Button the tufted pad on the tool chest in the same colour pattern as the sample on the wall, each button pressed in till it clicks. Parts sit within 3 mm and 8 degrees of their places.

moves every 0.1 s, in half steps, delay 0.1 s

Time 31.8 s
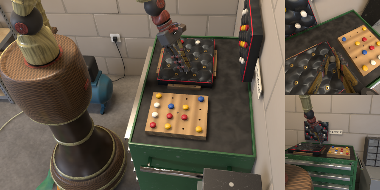C548 R521702471540587470440499420022e420566498

R557498591502482499500
R557496591502482499500
R554498591502482499500
R552500589502482499500
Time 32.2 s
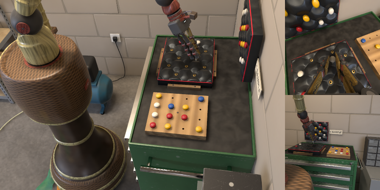C548 R534702490543587475451499413022e427569505

R551506585502480499500
R543508572502482499500
R533510554502486499500
R519506531502492499500
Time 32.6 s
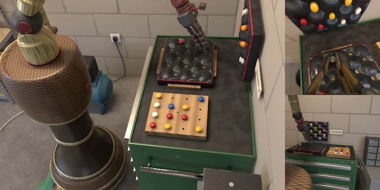C548 R546704508546587481463499407022e434575513

R505500512
hold
hold
hold
